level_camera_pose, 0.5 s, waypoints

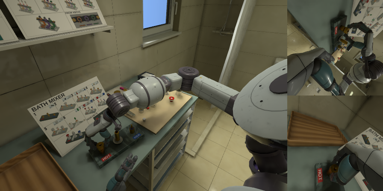R -227 611 471, 1 100 0, -99 1 -11, 31, tips 22 31 153, 33 82 155, 9 83 154. L -59 532 334, 51 -52 68, 4 -78 -63, 119, tips 21 14 152, 30 -130 154, 6 -130 154. Base. Camera 1504, -1 56 83, 100 1 0
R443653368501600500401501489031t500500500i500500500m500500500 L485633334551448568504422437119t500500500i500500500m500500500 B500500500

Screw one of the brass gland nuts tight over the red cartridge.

R443656367500600500401501489016t501511497i499495499m500494498
